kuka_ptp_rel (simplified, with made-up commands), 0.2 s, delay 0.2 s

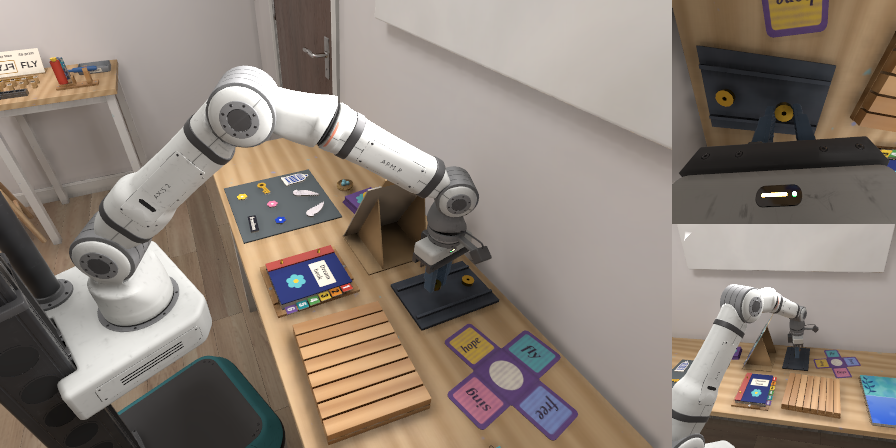R joints 43 42 79 0 59 -125, 520 -435 51, -1 0 -100, -99 15 1, 24. Torso joints 392. Base. Camera -20 -723 669, 53 58 -62, 73 -69 -2

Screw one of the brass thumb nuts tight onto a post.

PTP_REL {A1 0.04, A2 -2.51, A3 -0.46, A4 0.00, A5 2.92, A6 -0.30}
GRIP(0.0)
